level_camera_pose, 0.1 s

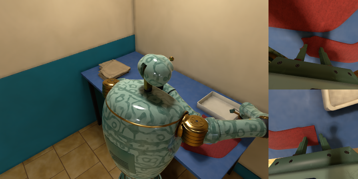R 624 955 743, -8 100 -6, 80 10 59, 40. L 302 950 694, 0 100 0, 94 0 -34, 41. Base. Camera 1778, -2 61 80, 100 4 0
R656739436492600494580510559040 L576737424500600500594500466041 B500500500

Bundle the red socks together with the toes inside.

R656739436493600494580509559040 L575738424500600500594500466041
